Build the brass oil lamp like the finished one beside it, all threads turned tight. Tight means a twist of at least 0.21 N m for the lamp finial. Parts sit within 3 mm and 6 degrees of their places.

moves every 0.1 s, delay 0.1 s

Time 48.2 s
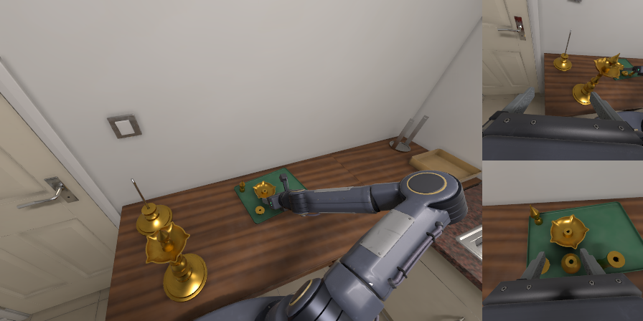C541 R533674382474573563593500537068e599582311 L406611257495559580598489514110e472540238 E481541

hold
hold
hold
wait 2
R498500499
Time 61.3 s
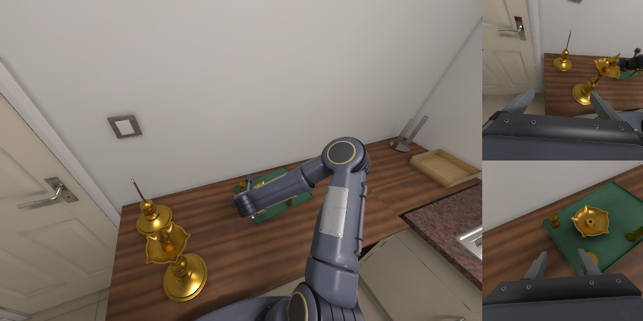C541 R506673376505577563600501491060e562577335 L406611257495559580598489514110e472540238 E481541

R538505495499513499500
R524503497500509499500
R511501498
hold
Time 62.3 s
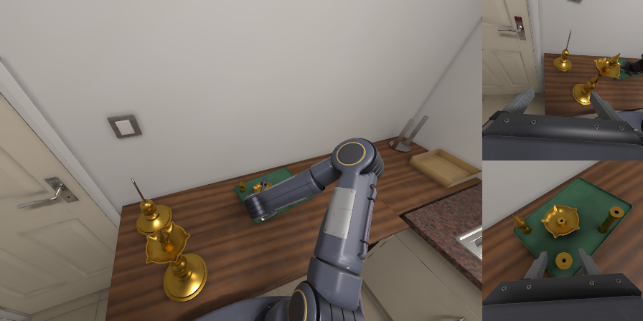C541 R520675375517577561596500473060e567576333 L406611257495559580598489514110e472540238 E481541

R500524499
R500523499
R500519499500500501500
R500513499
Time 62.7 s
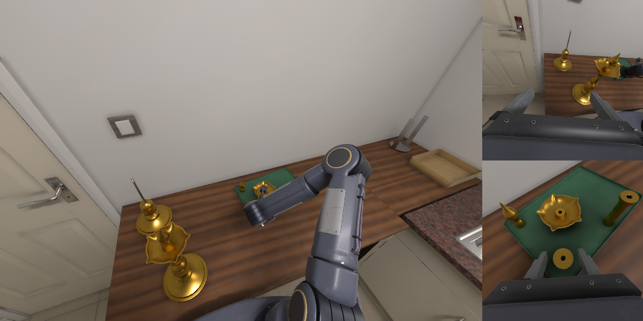C541 R520687375517578561596500473060e566586339 L406611257495559580598489514110e472540238 E481541

R500506499
R500501499
hold
R500499499500500500460
R500499499500500500460
R500499499500500500460
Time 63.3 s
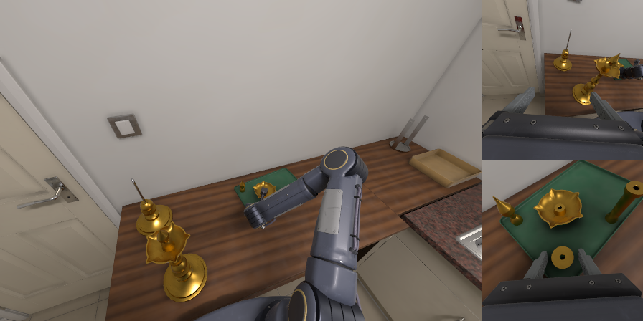C541 R520688375516578561596500473060e566587339 L406611257495559580598489514110e472540238 E481541

R499499499500500500460
R499499499500500500460
R500499499500500500490
R500499499500500500490
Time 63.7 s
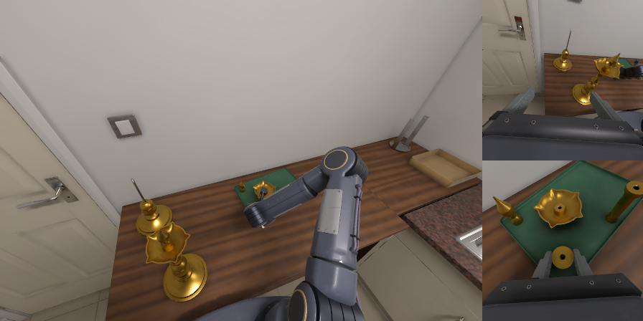C541 R520688375516578561596500473041e565587339 L406611257495559580598489514110e472540238 E481541

R500499499500500500490
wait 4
R497483499500499500500e503489494
R493468499500498500500
R482459497500494500500
R469458495501490499500
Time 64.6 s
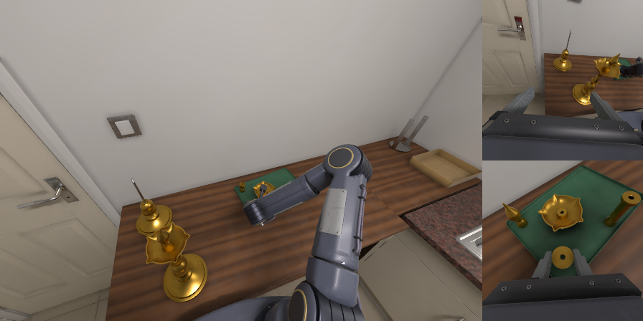C541 R518680375515578561597500476041e566579335 L406611257495559580598489514110e472540238 E481541

R458464494501488499500
R452469494500486500500
R450472494500484500500
R450473493500484500500e485493499
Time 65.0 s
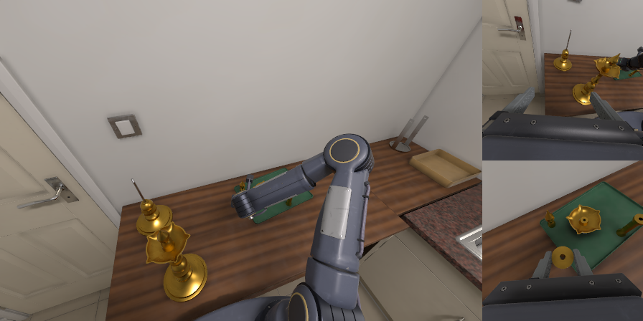C541 R502667373505578563600500492041e560572333 L406611257495559580598489514110e472540238 E481541

R448473492500484501500
R449473493500484501500
R450473493500484500500
R450473492500485500500
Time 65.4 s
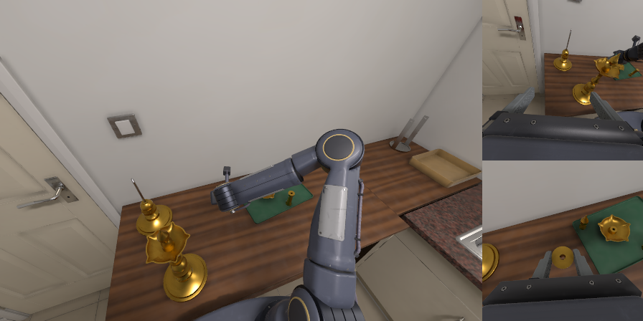C541 R480655370490578562599500516041e553569333 L406611257495559580598489514110e472540238 E481541

R450474492501485501500
R450473492501484501500e482502504
R450473492500484500500e481504505
R451473492500485500500e479504504
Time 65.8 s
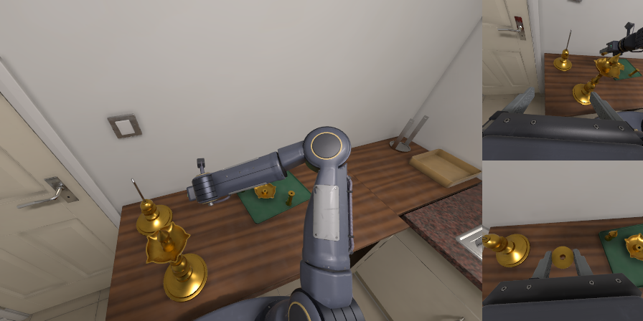C541 R455643367474578557591500541041e542569334 L406611257495559580598489514110e472540238 E481541

R451473492500485500500e478505504
R452473492501484501500
R450473491501484501500
R451474491500485500500
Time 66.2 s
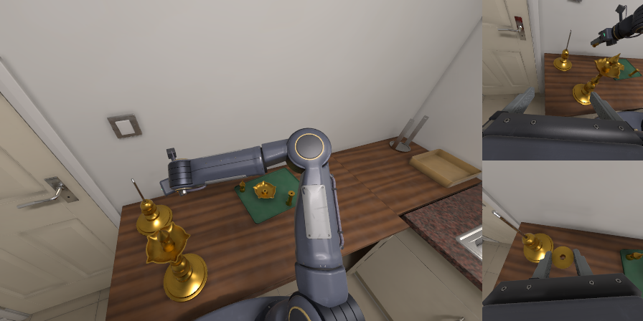C541 R437633364463578551581500559041e535570335 L406611257495559580598489514110e472540238 E481541

R451472491500484500500
R453473492500484501500
R461478493501487501500
R471483494501491501500
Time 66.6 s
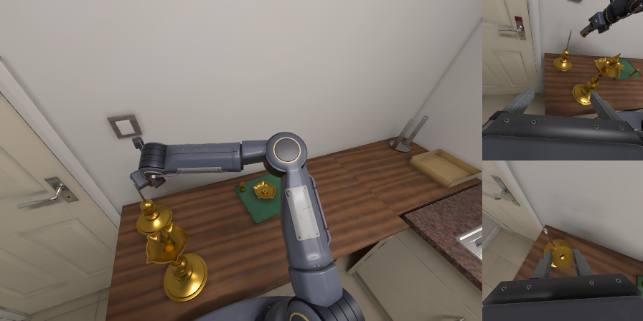C541 R416622361453578540565500576041e522574336 L406611257495559580598489514110e472540238 E481541

R485490496500495500500
R495495498500498500500
hold
hold
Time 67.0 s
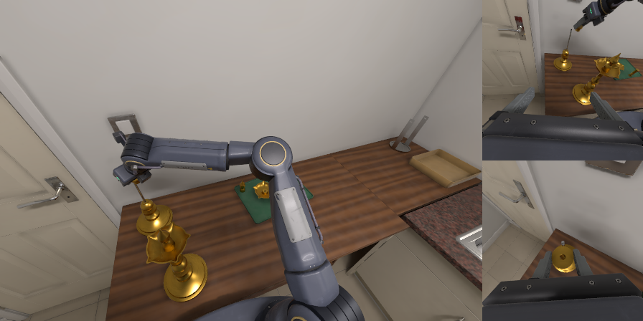C541 R407618360449578536558500581041e515576335 L406611257495559580598489514110e472540238 E481541

hold
hold
R502499500
hold
R502499499
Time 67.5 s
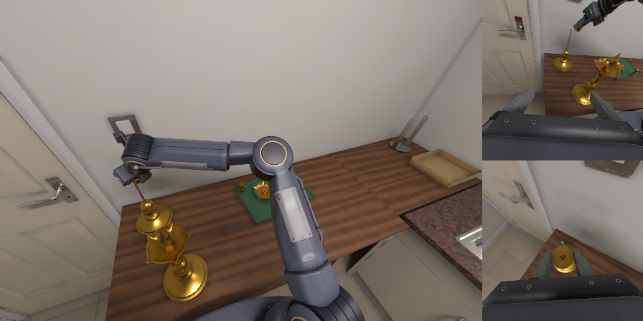C541 R407618360449578536558500581041e515576335 L406611257495559580598489514110e472540238 E481541

hold
hold
hold
R492499506
R483499512
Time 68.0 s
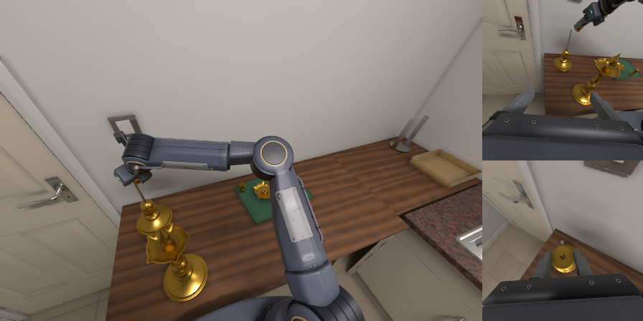C541 R408618360449578536558500581041e516576335 L406611257495559580598489514110e472540238 E481541

R480501513
R484501510
R491501506
R496502503
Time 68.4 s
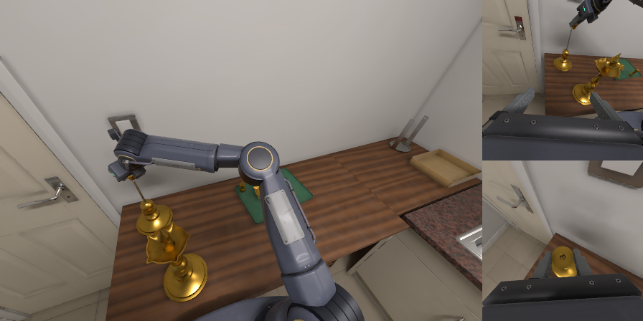C541 R400619365449578536558500581041e507580334 L406611257495559580598489514110e473540238 E481541

R499504500
R501506499
R502514499
R502521499
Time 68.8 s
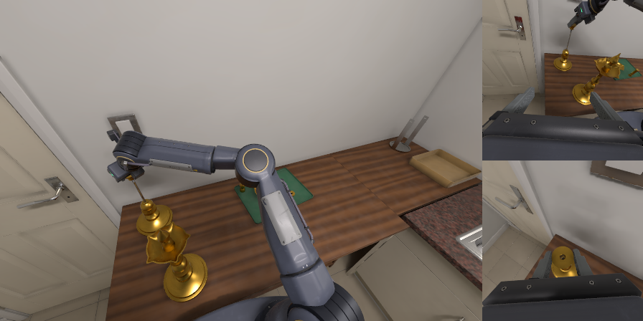C541 R399621366449578537558500581041e506582335 L406611257495559580598489514110e472540238 E481541

R501515499
R501505499
hold
hold
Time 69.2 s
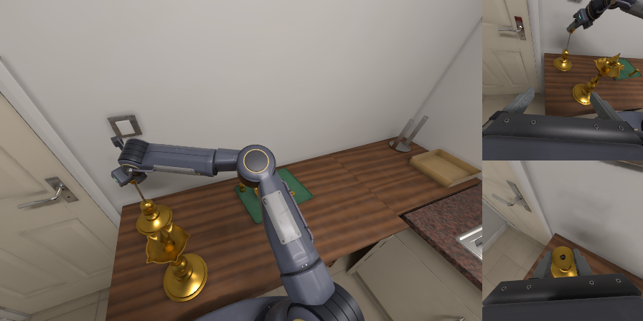C541 R399625366448577537558500581041e507583336 L406611257495559580598489514110e472540238 E481541

R501499499
R500494499
R500491499
hold
R501502499
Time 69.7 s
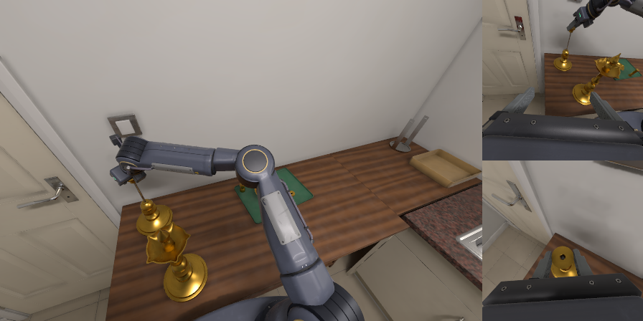C541 R399624366449578536558500581041e506582335 L406611257495559580598489514110e473540238 E481541

R501511499
R501510499
hold
hold
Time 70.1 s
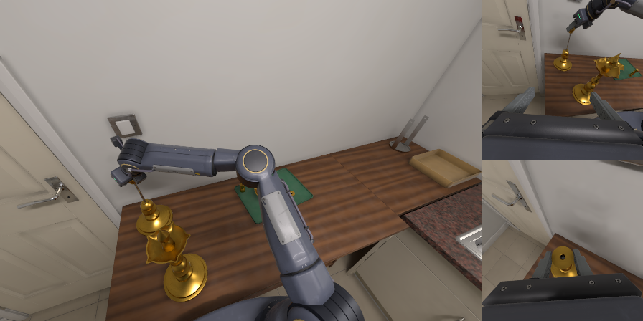C541 R398626366448577537558500581041e506583336 L406611257495559580598489514110e472540238 E481541

R502499499
R502494499
R501490499
R502492499e501501501
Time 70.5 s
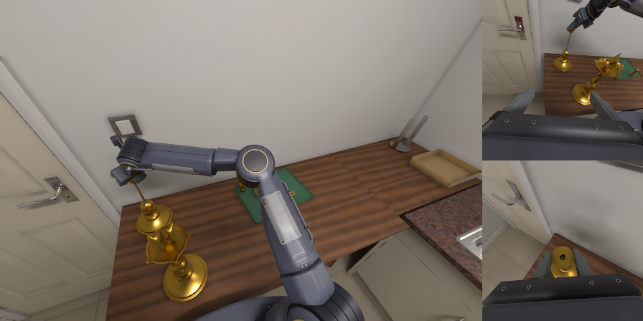C541 R399624366449578536558500581041e506582335 L406611257495559580598489514110e472540238 E481541

R502502499
R501512499
R501509499
hold
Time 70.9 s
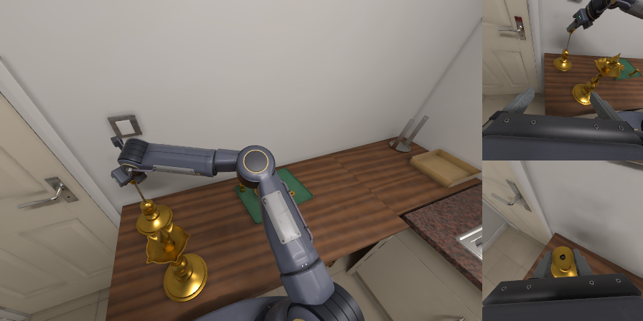C541 R399627366449578537558500581041e507584336 L406611257495559580598489514110e472540238 E481541

R501499499
hold
R501501499
R501514499
R501529499
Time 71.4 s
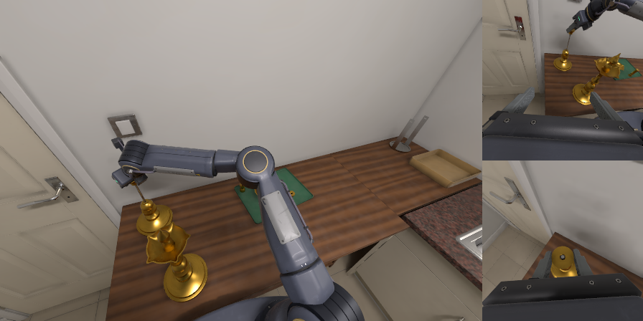C541 R399629366449578537558500581041e506585337 L406611257495559580598489514110e472540238 E481541

R501539499
R502541500
R502541499
R501536499
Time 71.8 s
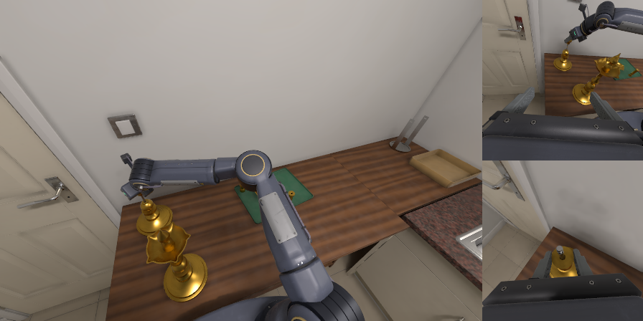C541 R399647366449578537558500581041e506591339 L406611257495559580598489514110e472540238 E481541

R501527499
R501517499
R501506499
R502501499
